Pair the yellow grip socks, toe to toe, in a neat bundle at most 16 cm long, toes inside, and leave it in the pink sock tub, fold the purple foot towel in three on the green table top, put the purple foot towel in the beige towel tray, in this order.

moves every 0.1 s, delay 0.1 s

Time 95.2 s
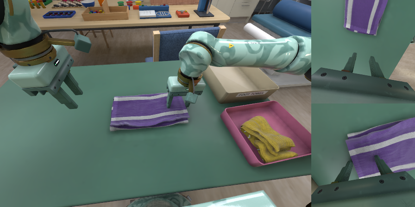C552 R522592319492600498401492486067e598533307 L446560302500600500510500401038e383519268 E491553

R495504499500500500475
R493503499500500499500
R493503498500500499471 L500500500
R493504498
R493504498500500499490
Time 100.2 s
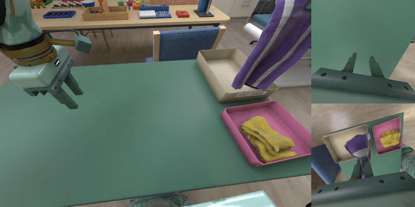C553 R588518338500600500511500401009e615492276 L446560302500600500510500401038e383520268 E491553

hold
R501509498500498500500
R504520497
R507528497500498500500e516525500
R507533497500498500500e517530501
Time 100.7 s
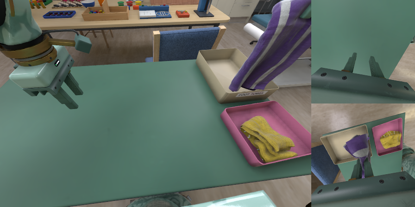C552 R590523337500600500511500401009e617494276 L446560302500600500510500401038e383520268 E491553

R505534500e514528502
R503532505501498500500
R501530513
R498529519502499501500
R497528522
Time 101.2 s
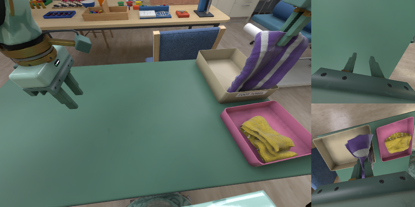C552 R591541340500600500512500401009e623507278 L446560302500600500510500401038e383520269 E491553

R497527521503499500500
R497526523504498500500
R497525524504498501500
R497524526505499501500
R497523526507499501500
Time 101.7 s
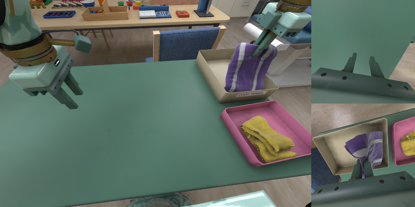C553 R590556353499600505513505401009e620513284 L446560302500600500510500401038e383519268 E491553

R496522527507499501500
R496523527507499501500
R496523527507499500500
R497522527508500500500
R497521527508500501500
